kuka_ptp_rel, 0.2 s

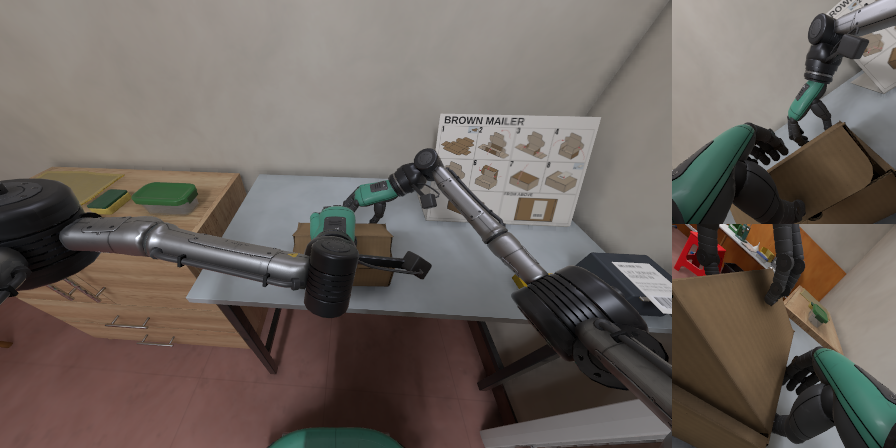R joints 62 21 -39 64 88 -80 -66, 590 -63 56, 1 21 -98, 2 98 21, 37, tips 15 21 125, 20 72 125, 4 73 125, -13 73 122, -28 75 109. L joints 93 28 -97 128 19 -96 100, 464 -14 130, 40 -2 -92, -92 1 -40, 60, tips 15 -8 124, 21 -83 125, 4 -83 125, -12 -84 121, -28 -85 109. Torso joints 216. Base. Head 0 34. Camera 157 0 469, 72 0 -69, 0 -100 0

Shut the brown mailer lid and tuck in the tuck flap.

R: GRIP(36.1)
L: PTP_REL {A1 -0.47, A2 0.23, A3 0.68, A4 -2.06, A5 1.44, A6 2.25, A7 -1.22}
L: GRIP(45.1)
L: SET_thumb({thumb_x 0.0, thumb_y -1.4, thumb_z -0.1})
